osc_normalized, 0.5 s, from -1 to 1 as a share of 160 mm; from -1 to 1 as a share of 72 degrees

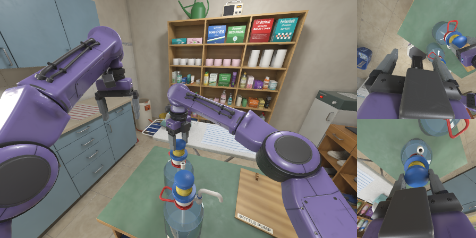R 597 -70 295, 0 0 -100, -59 80 0, 61. L 575 132 449, 0 0 -100, 0 -100 0, 94. Base. Camera 142 -11 639, 89 -11 -44, -12 -99 0

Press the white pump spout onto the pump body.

[0.000, 0.001, -0.006, 0.000, 0.000, 0.000, -0.61, 0.000, 0.000, 0.000, 0.000, 0.000, 0.000, -1.00, 0.000, 0.000, 0.000]
